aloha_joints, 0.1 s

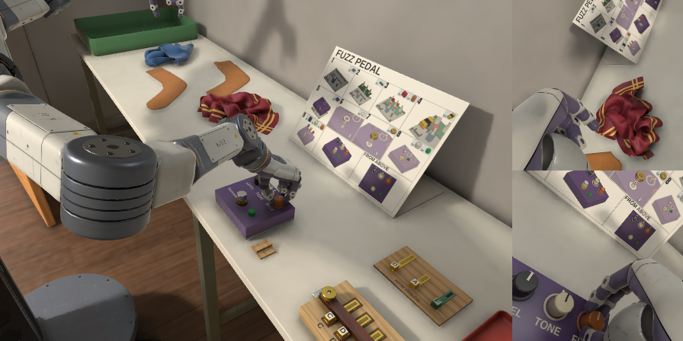R joints 104 80 -123 112 48 -49 62, 518 -426 58, 1 -5 -100, 98 -19 2, 14, tips 16 31 124, 23 59 125, 6 60 124, -10 43 56, -22 42 51. L joints 88 45 -57 93 89 -84 2, 583 180 326, 0 -1 -100, -70 71 -1, 36, tips 15 -12 125, 14 -82 125, 6 -44 74, -10 -40 66, -22 -39 60. Torso joints 649. Base. Camera 72 -919 627, 49 64 -60, 80 -60 1
[1.536, 0.785, -0.993, 1.621, 1.558, -1.471, 0.037, 0.38, 0.015, -0.012, 0.125, 0.014, -0.082, 0.125, 0.006, -0.044, 0.074, -0.010, -0.040, 0.066, -0.022, -0.039, 0.060, 1.811, 1.398, -2.148, 1.960, 0.838, -0.856, 1.077, 0.14, 0.016, 0.031, 0.124, 0.023, 0.059, 0.125, 0.006, 0.060, 0.124, -0.010, 0.043, 0.056, -0.022, 0.042, 0.051, 0.649, 0.000, 0.000, 0.000]

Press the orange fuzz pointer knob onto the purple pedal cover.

[1.536, 0.790, -0.991, 1.627, 1.561, -1.472, 0.039, 0.38, 0.015, -0.011, 0.125, 0.014, -0.082, 0.125, 0.006, -0.044, 0.074, -0.010, -0.040, 0.067, -0.021, -0.039, 0.060, 1.861, 1.440, -2.104, 2.004, 0.907, -0.924, 0.997, 0.19, 0.016, 0.027, 0.124, 0.023, 0.062, 0.125, 0.006, 0.063, 0.124, -0.010, 0.042, 0.056, -0.022, 0.042, 0.051, 0.649, 0.000, 0.000, 0.000]
